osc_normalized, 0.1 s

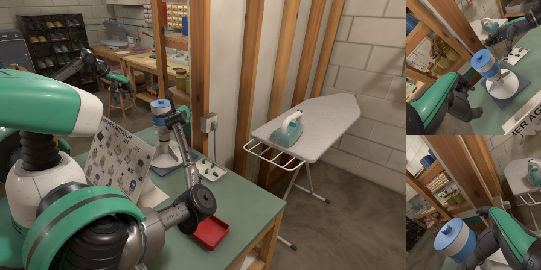R 589 253 287, 8 92 -37, 100 -9 -1, 96, tips 15 -23 117, 21 117 118, 4 117 119, -13 118 115, -28 115 95. L 457 424 337, 0 0 -100, -98 20 0, 28, tips 15 -17 124, 15 -76 125, 6 -44 74, -10 -41 66, -21 -40 60. Base. Camera -12 -542 738, 61 61 -50, 71 -71 0

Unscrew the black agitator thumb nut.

[0.000, 0.026, -0.014, 0.000, 0.000, 0.000, -1.00, 0.000, 0.000, 0.000, 0.000, 0.000, 0.000, 0.000, 0.000, 0.000, 0.000, 0.000, 0.000, 0.000, 0.000, 0.000, 0.000, 0.000, 0.000, 0.000, 0.000, 0.000, 0.41, 0.000, 0.000, 0.000, 0.000, 0.000, 0.000, 0.000, 0.000, 0.000, 0.000, 0.000, 0.000, 0.000, 0.000, 0.000, 0.000, 0.000, 0.000]
